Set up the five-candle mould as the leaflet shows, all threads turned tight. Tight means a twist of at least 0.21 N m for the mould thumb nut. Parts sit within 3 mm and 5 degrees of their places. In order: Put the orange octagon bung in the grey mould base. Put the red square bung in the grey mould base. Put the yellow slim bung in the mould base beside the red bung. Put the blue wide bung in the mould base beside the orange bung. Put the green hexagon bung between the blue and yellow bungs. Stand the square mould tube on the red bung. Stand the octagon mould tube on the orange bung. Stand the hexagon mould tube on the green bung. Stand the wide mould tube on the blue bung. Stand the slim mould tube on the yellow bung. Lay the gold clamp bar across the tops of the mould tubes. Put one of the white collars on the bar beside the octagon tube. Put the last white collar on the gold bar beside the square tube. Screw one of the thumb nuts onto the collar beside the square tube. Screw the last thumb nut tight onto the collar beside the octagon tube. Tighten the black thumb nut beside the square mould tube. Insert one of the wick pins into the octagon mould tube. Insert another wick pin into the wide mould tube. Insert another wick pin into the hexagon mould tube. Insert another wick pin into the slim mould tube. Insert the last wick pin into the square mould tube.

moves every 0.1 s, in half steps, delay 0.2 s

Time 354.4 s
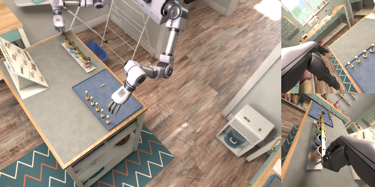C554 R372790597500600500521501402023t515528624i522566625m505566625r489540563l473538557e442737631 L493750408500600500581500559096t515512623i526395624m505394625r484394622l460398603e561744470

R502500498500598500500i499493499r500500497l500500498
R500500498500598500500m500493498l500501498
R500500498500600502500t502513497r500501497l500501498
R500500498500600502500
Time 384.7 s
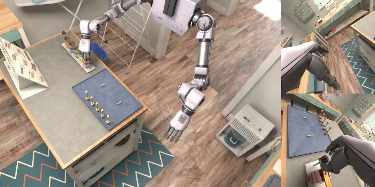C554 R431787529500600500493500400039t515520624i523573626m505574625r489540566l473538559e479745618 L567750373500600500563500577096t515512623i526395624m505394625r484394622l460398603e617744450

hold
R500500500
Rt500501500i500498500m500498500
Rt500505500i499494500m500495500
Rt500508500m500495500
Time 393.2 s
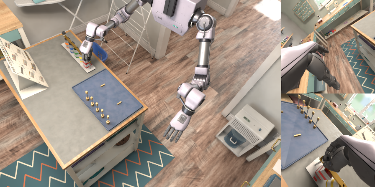C554 R431790529500600500451500413021t513529624i522565625m505565625r488542557l472540551e491754614 L567750373500600500563500577096t515512623i526395624m505394625r484394622l460398603e617744450

R496500502502538500500
R496498502502534502500
R498498502502522502500
Rt510530488i499485495
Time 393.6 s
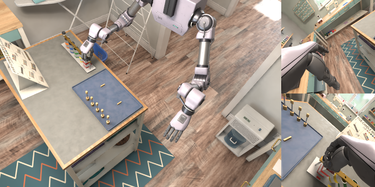C554 R431790528501600499430500429021t513529624i522565625m505565625r488543556l472540550e497760609 L567750373500600500563500577096t515512623i526395624m505394625r484394622l460398603e617744450

hold
hold
R496500504500516500500
R498500504500530500500
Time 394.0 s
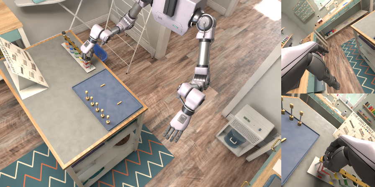C554 R432790528500600500424500435021t513529624i522564625m505566625r488543556l472540550e500762606 L567750373500600500563500577096t515512623i526395624m505394625r484394622l460398603e617744450

R498498502502536500500
R498500502502538500500
R498500504502538500500
R498500504502534500500
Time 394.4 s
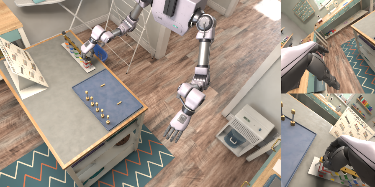C554 R431790528500600499414500449021t514529624i522565625m505565625r488543556l472540550e504764600 L567750373500600500563500577096t515512623i526395624m505394625r484394622l460398603e617744450

R500500504502522500500
hold
R498500504502504500500
Rt511530488
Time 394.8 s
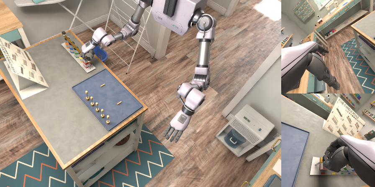C554 R431790528500600499405500469021t513529624i522565625m505566625r488543556l472540550e509767592 L567749372500600500563500577096t515512623i526395624m505394625r484394622l460398603e617744450

Rt509524492i499489496m500488495
R498500504502498500500t503508498i500496499m500496499
R498500504502494500500t500499500i500501500m500501500
R500500504502492500500
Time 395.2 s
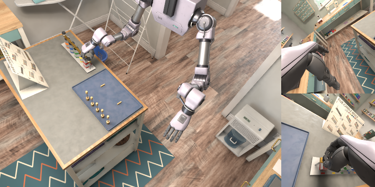C554 R431790528500600499405500470021t513529624i522565625m505566625r488543556l472540550e509767592 L567750373500600500563500577096t515512623i526395624m505394625r484394622l460398603e617744450

R500500504500490500500i500501500m500501500
R500500502500490500500t500500499m500501500
R500500502500486500500t500498500i500502500m500503500
R500500500500470500500t501494500i500505500m500505500r500499503l500499503
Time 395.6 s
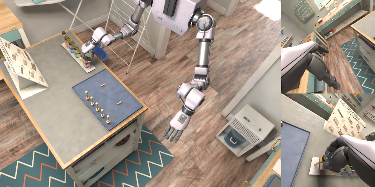C554 R431789529500600500407500464026t513527624i522567625m505567625r488543556l472540550e508766594 L567750373500600500563500577096t515512623i526395624m505394625r484394622l460398603e617744450

R500500502502452500500i501506500m500503500r500499505l501498505
R500500502500434498500t501497501i500503500r500499505l501498506
R500500500500418498500i500499500r500499505l500499505
R500500500500410500500t501501500i500499500r500499505l500499504
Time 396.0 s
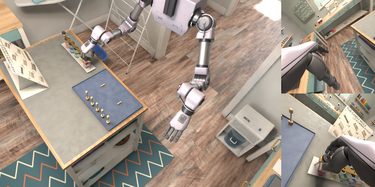C554 R431789529499600501417500444035t514522624i523572625m505572626r488542559l473539553e503764602 L567750373500600500563500577096t515512623i526395624m505394625r484394622l460398603e617744450

R500500500498412498500t501503500i500499500m500498500r500499504
R500498500498426498500t501506500i500496500m500494500
R500498500498444498500i499492500
R500500500498466498500t500505500i500495500m500494500
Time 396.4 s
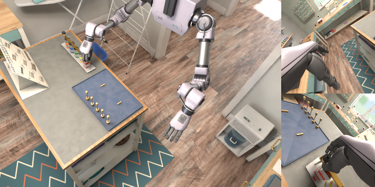C554 R431790529500600501467501406034t515522624i523572625m505571626r489540565l473537559e487751616 L567750373500600500563500577096t515512623i526395624m505394625r484394622l460398603e617744450

Rt500502500i500495500m500499500
R500500500t500506498i500496499m500497498
Rt501518494i499490497m500491496r500500498l500501498
R500500500500502500500t503529489i499485495m500485494r500500497l500500497
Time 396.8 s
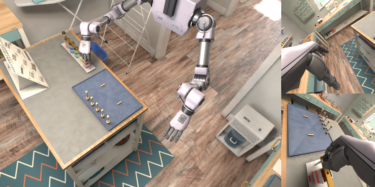C554 R431789529500600500493500400024t515527625i522566626m505566626r489540566l473537559e481747616 L567750373500600500563500577096t515512623i526395624m505394625r484394622l460398603e617744450

R500498500500514500500t503531488i499484494m500484493r500500497
R500498500500528500500i499484494r500500497l500500498
R498498500500536500500t505531488r500500497l500500498
R498498500500536502500i499485495r500500497l500500498
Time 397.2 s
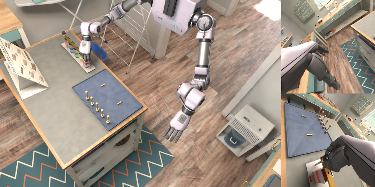C554 R431790529500600500486500401021t513529624i522565625m505565625r489540563l473537556e482747617 L567750373500600500563500577096t515512623i526395624m505394625r484394622l460398603e617744450

R496498500500536502500r500501497l500501498
R496498502500534500500t510531487r500501497l500501498
R496498502502522500500
Rt512532487m500483493r500501498l500501498
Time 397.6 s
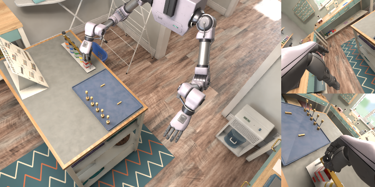C554 R432790528500600499461500408021t509528624i522564625m505566625r488541559l473538554e487751616 L567750373500600500563500577096t515512623i526395624m505394625r484394622l460398603e617744450

hold
R494498504500502502500
Rt507530488r500501499l500501499
hold
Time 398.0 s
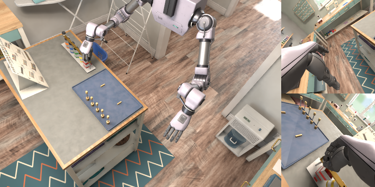C554 R432790528500600500455500411021t514529624i522564625m505566625r488542556l472539551e490753615 L567750373500600500563500577096t515512623i526395624m505394625r484394622l460398603e617744450

R492498502502504502500
R492498504502516500500
R494498504500530500500
R494500504500536502500
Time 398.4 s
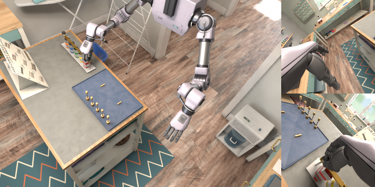C554 R432790528500600500453500412021t514529624i522564625m505566625r488543556l472540551e490754615 L567750373500600500563500577096t515512623i526395624m505394625r484394622l460398603e617744450

R496500502502538502500
R496500504502538500500
R496500504502534500500t510531487
R496500504502522502500
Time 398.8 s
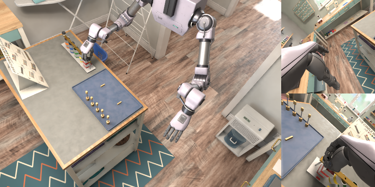C554 R432790528500600499433500426021t511529624i522564625m505566625r488543556l472540551e496758610 L567750373500600500563500577096t515512623i526395624m505394625r484394622l460398603e617744450

R496500504502510502500t513530488
hold
hold
R496500504502518500500
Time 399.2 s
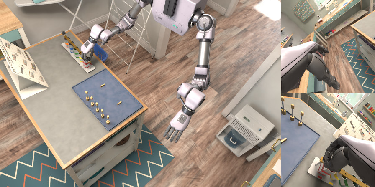C554 R432790528500600499424499435021t511529624i522564625m505566625r488543556l472540551e500762606 L567750373500600500563500577096t515512623i526395624m505394625r484394622l460398603e617744450

R496500504502532500500t514530489
R496500504502538500500
R496500506502540500500
R496500510502538500500t502524490i499489496
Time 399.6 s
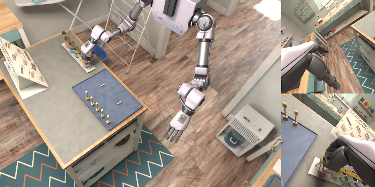C554 R432790528500600499416500446019t518530624i522563625m505566625r488543556l472540551e503763602 L567749372500600500563500577096t515512623i526395624m505394625r484394622l460398603e617744450

R496500512504534500500t494518492i499491497m500486494
R496498512504522500500t492511495i499493498m500487495
Rt492505498i500495499m500491497
Rt492504499i500496499m500492497
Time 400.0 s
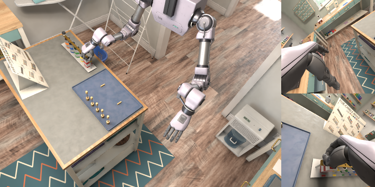C554 R432790527500600499405500469000t526546619i521556623m505560624r488543556l472540551e508767593 L567749372500600500563500577096t515512623i526395624m505394625r484394622l460398603e617744450

Rt492501500i500498500m500493498
Rt494499501i500499500m500495498
R496498510504496502500t494494502i500503501m500499499r500499502l500499502
R498498510502490500500t493484504i501511502m500508501r500499505l500499504
R498498510502492500500t492477504i502516502m500514501r500500507l501497506
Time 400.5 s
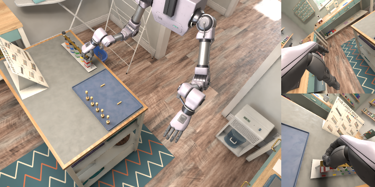C554 R432789527500600499405500470000t525544620i521556624m505559624r488543556l472540551e509767591 L567749372500600500563500577096t515512623i526395624m505394625r484394622l460398603e617744450

Rt491476504i501514501m500513501r500500507l501498506
Rt490477502r500499505l500499505
Rt489483501r500498503
Rt487484500
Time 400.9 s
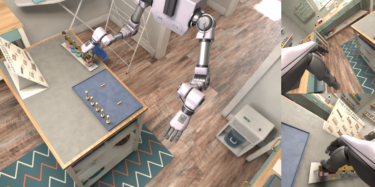C554 R431789528499600499406499467030t522527624i523572626m505572625r489542564l473537558e508767593 L567749373500600500563500577096t515512623i526395624m505394625r484394622l460398603e617744450

Rt486485500
Rt486485500
Rt486486500
hold
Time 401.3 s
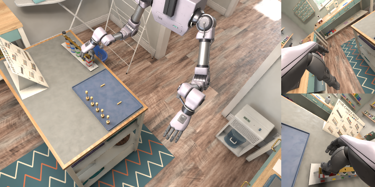C554 R431788527499600499406499467036t518522623i523574626m505573625r489540566l473537560e508767592 L567749372500600500563500577096t515512623i526395624m505394625r484394622l460398603e617744450

Rt487487500
Rt486487500
R502498512
R502476510
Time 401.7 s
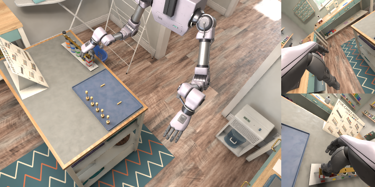C554 R431788527499600499406499467039t517520624i523574626m505573625r489540566l473537560e508767592 L567749372500600500563500577096t515512623i526395624m505394625r484394622l460398603e617744450

R502462496504490500500t495499500i500497500m500497500
R501468464502476500500t501509499i499494500m500495500
R506486432500466500500t508514500m500495500
R507498422500462500500t505508500
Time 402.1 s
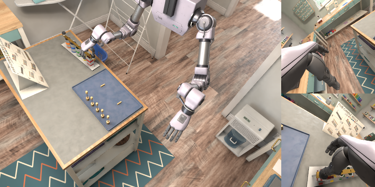C554 R431783527500600500407500463044t508513625i523572626m505572625r489540566l473537560e506766591 L566750373500600500563500577096t515512623i526395624m505394625r484394622l460398603e617744450

R505500420500462500500t502505500
R505500422500464500500t501503499i500498499m500498499
R507498422500462500500t500502500i500501500m500501500
R507498422500462500500i500501500m500501500
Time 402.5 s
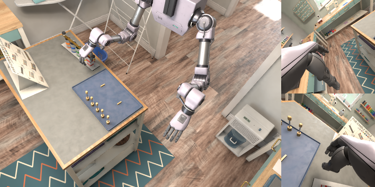C554 R433782509500600500421500438029t515524625i522568625m505568625r489540566l473537560e505767577 L567750373500600500563500577096t515512623i526395624m505394625r484394622l460398603e617744450

R507500422498464500500
R507500422498464500500
R505500424500464500500
R505500422500462500500
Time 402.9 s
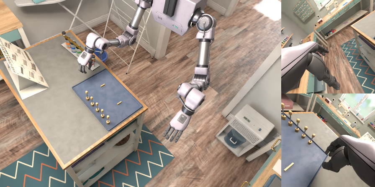C554 R434782492500600500442500419028t515525625i522568625m505568625r489540566l473537560e504764563 L567750373500600500563500577096t515512623i526395624m505394625r484394622l460398603e617744450

R505500422500464500500
R507500422498464500500
R507500424498464500500
R506502426500464500500
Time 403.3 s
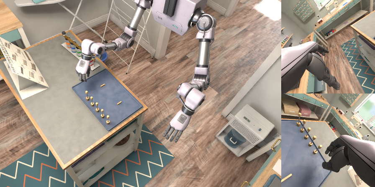C554 R436782474500600501467501406028t515525625i522568625m505568625r489540566l473537560e500758549 L567750373500600500563500577096t515512623i526395624m505394625r484394622l460398603e617744450

R506510434500470500500
R503522458498482500500
R503528482498490500500
R502522496
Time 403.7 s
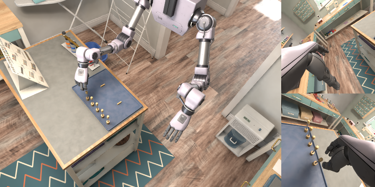C554 R437784459500600501491500400028t515525625i522568625m505568625r489540566l473537560e495749537 L567750373500600500563500577096t515512623i526395624m505394625r484394622l460398603e617744450

R500512498500500500500
R500506500
hold
hold
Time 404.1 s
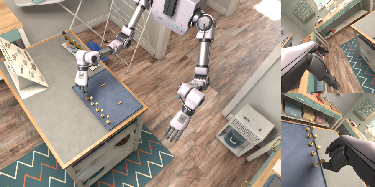C554 R437788458500600500494500400028t515525625i522568625m505568625r489540566l473537560e495748536 L567750373500600500563500577096t515512623i526395624m505394625r484394622l460398603e617744450

hold
R498518500
R498536500
R498540502
R500532500
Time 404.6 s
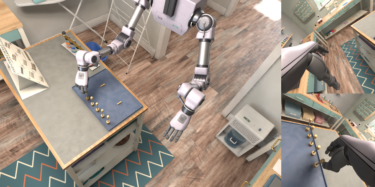C554 R437789458500600500494500400028t515525625i522568625m505568625r489540566l473537560e495748536 L567750373500600500563500577096t515512623i526395624m505394625r484394622l460398603e617744450

R500520500
hold
hold
Rt500502500i500498500m500499500
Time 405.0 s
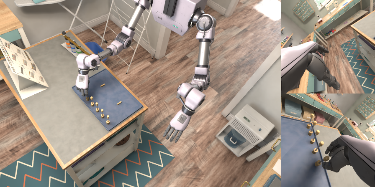C554 R437796458500600500494500400028t515525625i522568625m505568625r489540566l473537560e495748536 L567750373500600500563500577096t515512623i526395624m505394625r484394622l460398603e617744450

Rt500506500i500495500m500496500
Rm500496500
Rt500505500i500495500m500496500
Rt500505500i500495500m500496500
Rt500505500i500495500m500496500
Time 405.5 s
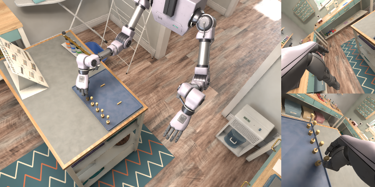C554 R437796458500600500494500400019t515530625i522564625m505565625r489540566l473537560e495749536 L567750373500600500563500577096t515512623i526395624m505394625r484394622l460398603e617744450

Rt500505500i500495500m500495500
Rt500500499i500499500m500495501
Rt500500499m500495500
Rt501507498i500496499m500499499
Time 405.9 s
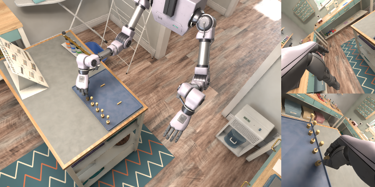C554 R437796458500600500494500400011t515534625i522560626m505560625r489540566l473537560e495749536 L567750373500600500563500577096t515512623i526395624m505394625r484394622l460398603e617744450

Rt501515496i499493498m500498497r500500498l500500498
Rt501516496i499493498m500497498r500500497
Ri499492497m500495497r500500497l500500497
Rt502512496r500500497
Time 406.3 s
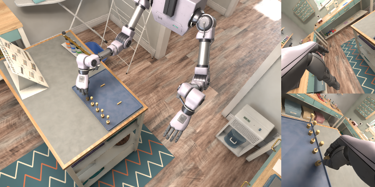C554 R437796458500600500494500400009t515535624i521559626m505559625r489540565l473537559e495749536 L567750373500600500563500577096t515512623i526395624m505394625r484394622l460398603e617744450

Rt502512496i499491497m500494497r500500497l500500498
Rt502513496r500500497l500500498
hold
R500496500t502514496r500501497l500500498
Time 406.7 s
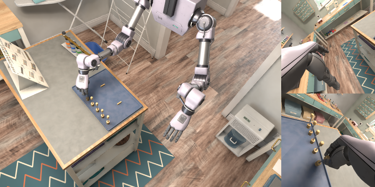C554 R437796458500600500494500400008t514536624i521559626m505559625r489540561l473537556e495749536 L567750373500600500563500577096t515512623i526395624m505394625r484394622l460398603e617744450

R500480500i499491497l500501498
R500462500t503515495m500494497r500501498l500501498
R500448500i499490497r500501499l500501498
R500438500m500493497r500501499
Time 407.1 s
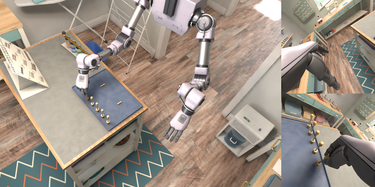C554 R437795458500600500494500400008t514536625i521559626m505559625r488541558l473538554e495749536 L567750373500600500563500577096t515512623i526395624m505394625r484394622l460398603e617744450

R500422498i499489496r500501499l500501499
R498408500t502516494r500501499l500501499
R492400510500502500500t502517494l500501499
R483412527500506498500i499489496
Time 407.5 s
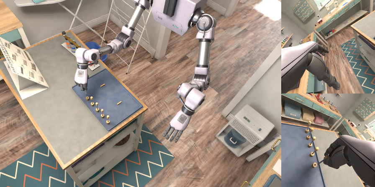C554 R437781458500600500494500400008t515536625i521559626m505559625r488542556l473539552e494747535 L567750373500600500563500577096t515512623i526395624m505394625r484394622l460398603e617744450

R468440551500510498500
R452472574502514500500m500493497
R447490586502516498500
R445496586500518498500
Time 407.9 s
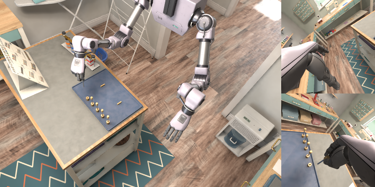C554 R432762466500600500488500401007t515536624i521559626m505559625r488543556l472540551e487746540 L567750373500600500563500577096t515512623i526395624m505394625r484394622l460398603e617744450

R445500586500518500500
R447502586500518500500
R445500588500518498500
R445500586500518498500
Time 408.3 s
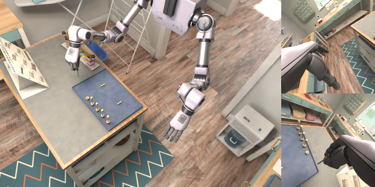C554 R421761483500600500477500403007t515536624i521559626m505559625r488543556l472540551e480748552 L567750373500600500563500577096t515512623i526395624m505394625r484394622l460398603e617744450

R443500588500518500500
R445502588500518500500
R447502586500518500500
R445500586500518500500
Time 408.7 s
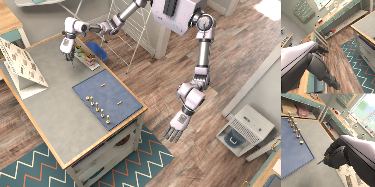C554 R409761502501600500463500407007t514536624i521559626m505559625r488543556l472540551e471747572 L567750373500600500563500577096t515512623i526395624m505394625r484394622l460398603e617744450

R445500586500516500500
R445500586500516500500
R447500586502518500500
R447500586502518500500
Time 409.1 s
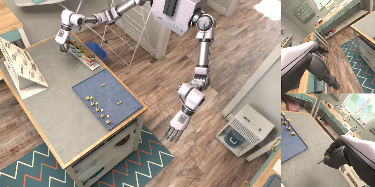C554 R397761521501600500451500413007t514536624i521559626m505559625r488543556l472540551e465741592 L567750373500600500563500577096t515512623i526395624m505394625r484394622l460398603e617744450

R447500584500518500500
R445500586500518500500
R445500588500518500500
R447500586500518500500
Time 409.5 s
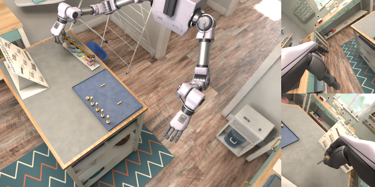C554 R385761540502600500440501420007t514536624i521559626m505559625r488543556l472540551e461731607 L567750373500600500563500577096t515512623i526395624m505394625r484394622l460398603e617744450

R447500584500518500500
R449500582500516500500
R458500567502514500500
R468500549502510500500
